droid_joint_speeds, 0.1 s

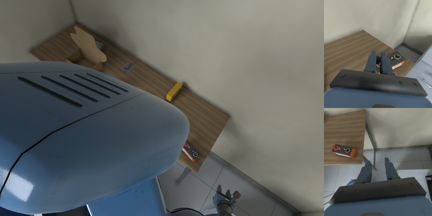R joints 22 -15 118 36 -74 127, 461 -234 186, 62 36 -70, 50 -87 0, 39. L joints -12 -23 100 36 -9 130, 469 114 130, 90 -28 -34, -36 -91 -21, 16. Torso joints 800. Base. Camera 16 -130 1251, 34 39 -86, 84 -53 10

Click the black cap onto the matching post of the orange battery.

[0.00, 0.00, 0.00, 0.00, 0.00, 0.00, 0.59, -0.63, 0.28, -0.54, 0.74, 0.96, -0.26, 1.00, 0.000, 0.000, 0.000, 0.00]
